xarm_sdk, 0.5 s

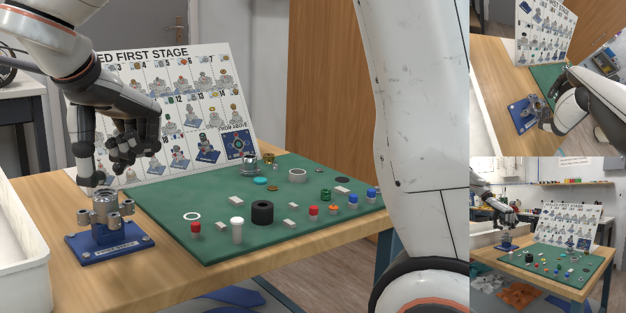R 612 42 113, 1 0 -100, 49 -87 0, 14, tips 24 41 155, 25 92 157, 9 62 105, -14 57 94, -30 55 84. Base. Camera -97 340 406, 75 -57 -32, -61 -79 0
arm.set_servo_cartesian([612.2, 42.4, 112.9, 179.9, -0.3, 29.6])
arm.set_gripper_position(90)
arm.move_thumb(24.1, 41.5, 154.9)
arm.move_index(24.6, 92.5, 156.6)
arm.move_middle(9.3, 62.0, 105.1)
arm.move_ring(-13.9, 57.0, 93.7)
arm.move_little(-30.0, 55.3, 84.4)
base.move(0.0, 0.0, 0.0)

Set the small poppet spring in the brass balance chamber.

arm.set_servo_cartesian([626.5, -36.4, 112.3, 179.9, -0.3, 29.6])
arm.set_gripper_position(55)
arm.move_thumb(24.2, 45.7, 153.4)
arm.move_index(24.7, 86.8, 155.1)
arm.move_middle(9.1, 62.0, 102.6)
arm.move_ring(-14.1, 57.9, 91.3)
arm.move_little(-30.3, 56.3, 82.1)
base.move(-0.1, -0.2, 0.0)
